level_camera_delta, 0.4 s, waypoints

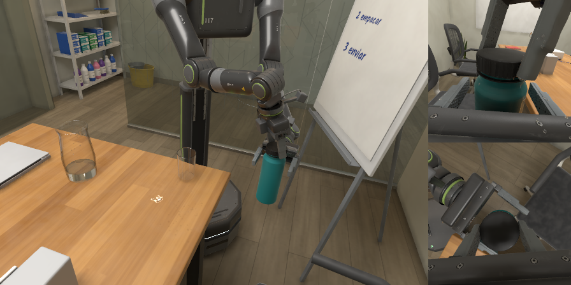R 212 430 710, 29 95 9, 28 0 -96, 61. L 204 487 694, -42 7 -90, -91 0 42, 98. Camera 665, 3 51 86, 100 -6 0

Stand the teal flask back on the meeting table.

R500497500500500500490 L500498502500500500500
